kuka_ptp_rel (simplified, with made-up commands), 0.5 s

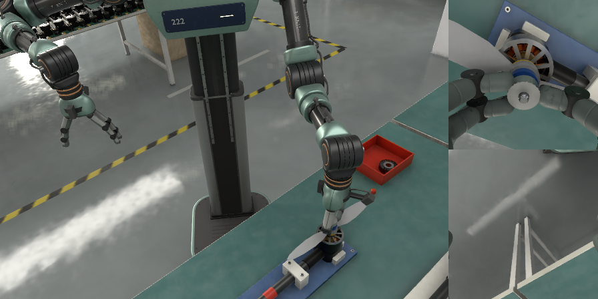R joints -19 80 136 69 -83 -45, 321 -352 294, 0 0 -100, 0 100 0, 126, tips 0 -75 146, 12 74 147, -12 74 147. L joints 27 4 68 3 -95 148, 561 270 132, 0 0 -100, 86 -51 0, 17, tips 0 19 130, 12 -15 131, -12 -14 130. Torso joints 889. Base. Camera 1121 46 868, -77 -3 -64, 4 99 -10

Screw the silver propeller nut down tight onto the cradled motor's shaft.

R: PTP_REL {A1 0.05, A2 -0.09, A3 -0.08, A4 0.01, A5 -0.07, A6 -0.10}
L: PTP_REL {A1 0.18, A2 -0.05, A3 -0.35, A4 0.01, A5 0.27, A6 -59.47}
L: GRIP(2.2)
L: SET_thumb({thumb_x 0.0, thumb_y -2.2, thumb_z -1.9})
L: SET_index({index_x 0.0, index_y 2.0, index_z -1.2})
L: SET_middle({middle_x 0.0, middle_y 1.1, middle_z -1.2})
